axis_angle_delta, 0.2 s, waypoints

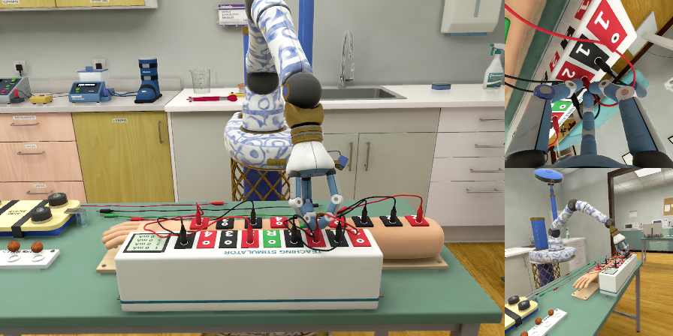R 716 83 956, 47 7 -88, 88 11 47, 9, tips 0 -19 147, 9 4 144, -8 4 144. Base. Camera 1356 -24 1297, -94 -1 -34, -1 100 -2

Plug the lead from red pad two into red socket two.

position: 0.0 0.0 -0.4; rotation: -0.13 0.99 0.05 0.8; gripper: 2.8; index: 1.2 0.9 0.4; middle: -1.2 0.9 0.4
base: 0.0 0.0 0.0
